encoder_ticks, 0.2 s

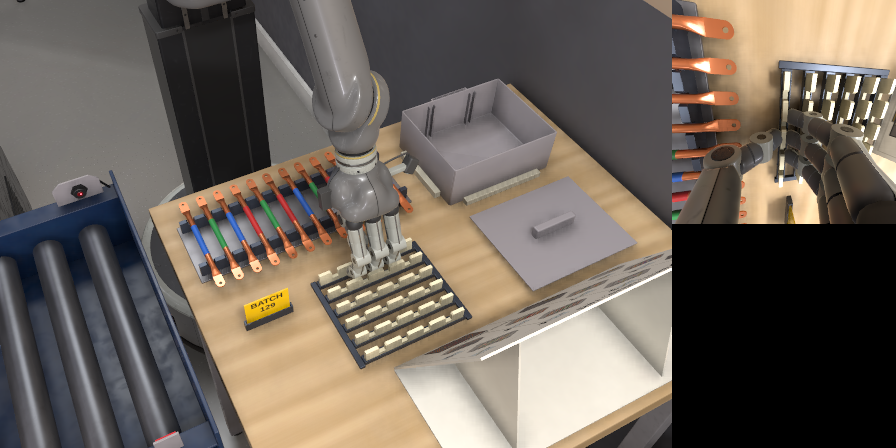R joints 6 49 8 104 -27 18 16, 647 1 868, 21 0 -98, 98 -2 21, 0, tips 0 -14 175, 30 10 178, 0 10 178, -30 10 178. Torso joints 863. Base. Camera 1222 -352 1714, -58 30 -75, 47 88 -1
2118,2608,2137,3236,1745,2255,2225,0,0,-14,175,30,10,178,0,10,178,-30,10,178,863,0,0,2048

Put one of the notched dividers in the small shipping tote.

2119,2593,2139,3243,1748,2264,2224,0,0,3,167,30,2,174,0,2,174,-30,2,175,863,0,0,2048
